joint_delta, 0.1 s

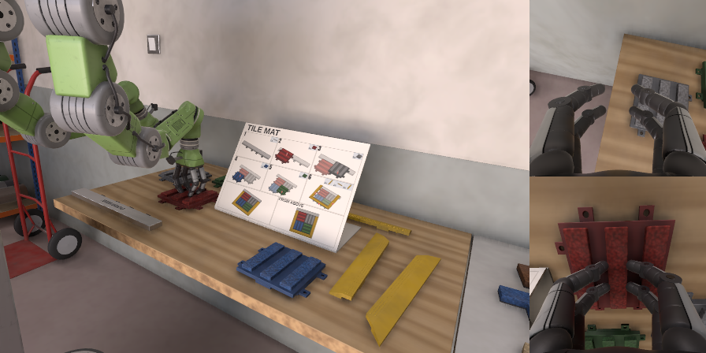R joints -22 4 37 62 46 -129 -22, 503 -22 811, 0 0 -100, 0 100 0, 24, tips 18 -20 146, 18 20 146, -18 20 146, -18 -20 146. L joints 8 -9 45 77 28 -92 120, 621 275 905, 58 8 -81, 18 -98 3, 36, tips 19 26 147, 18 -26 146, -18 -25 146, -18 26 146. Torso joints 715. Base. Camera -260 -822 1227, 80 52 -31, 56 -82 6

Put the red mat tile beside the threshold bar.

R500496514501510483511485t500511496i500484494m500483494r500517494 L500499500501500500500501t500499500i500500500m500500500r500500500 B500500500
